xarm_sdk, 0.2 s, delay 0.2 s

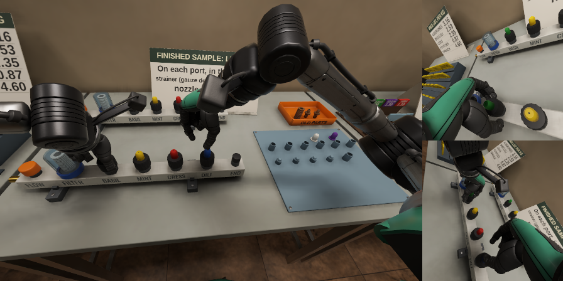R 392 -97 167, 0 0 -100, 82 57 0, 13, tips 15 27 125, 15 67 125, 7 43 74, -10 40 66, -22 39 60. L 462 113 84, -1 -3 -100, -90 -43 2, 44, tips 15 -17 124, 24 -76 125, 7 -76 125, -10 -40 66, -21 -39 60. Base. Head -19 36. Camera 150 -29 407, 67 -26 -69, -32 -95 5
right.set_servo_cartesian([392.4, -97.4, 166.7, -179.8, 0.0, 125.0])
right.set_gripper_position(113)
right.move_thumb(15.1, 27.3, 124.6)
right.move_index(15.3, 66.8, 125.1)
right.move_middle(6.6, 43.2, 73.8)
right.move_ring(-10.2, 39.9, 65.9)
right.move_little(-21.7, 38.7, 59.8)
left.set_servo_cartesian([461.6, 113.4, 83.6, 179.0, -1.1, -64.6])
left.set_gripper_position(391)
left.move_thumb(15.0, -17.0, 124.2)
left.move_index(23.7, -76.0, 125.4)
left.move_middle(6.8, -76.3, 125.0)
left.move_ring(-9.8, -40.0, 65.7)
left.move_little(-21.5, -38.8, 59.8)
base.move(0.0, 0.0, 0.0)
head.move(-18.9, 35.5)

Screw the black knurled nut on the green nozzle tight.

right.set_servo_cartesian([392.4, -97.0, 166.8, -179.8, 0.0, 125.1])
right.move_thumb(15.0, 26.8, 124.6)
right.move_index(15.2, 66.6, 125.1)
right.move_middle(6.6, 43.3, 73.9)
right.move_ring(-10.3, 39.9, 65.8)
right.move_little(-21.4, 38.7, 59.8)
left.set_servo_cartesian([462.7, 115.3, 83.5, 179.4, 0.1, -15.2])
left.set_gripper_position(392)
left.move_thumb(14.9, -17.1, 124.2)
left.move_index(23.7, -76.4, 125.5)
left.move_middle(6.8, -75.8, 124.9)
left.move_little(-21.1, -39.0, 59.0)
base.move(-0.1, 0.0, 0.0)
